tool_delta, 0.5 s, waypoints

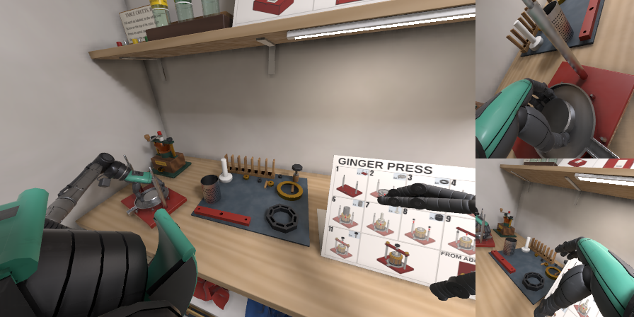R 237 231 140, -48 77 43, -12 -54 83, 96, tips 15 -12 123, 21 106 124, 4 106 125, -13 107 122, -28 104 102. L -410 461 522, 0 100 1, -91 0 -42, 59, tips 15 -11 124, 21 -85 125, 4 -86 126, -12 -79 122, -28 -80 109. Base. Head 46 26. Camera 503, -3 49 87, 100 7 0

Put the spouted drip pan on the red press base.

R500500500 L500499501500500500507t500504500i500496500m500496500r500496500l500496500 B500500500 E499500
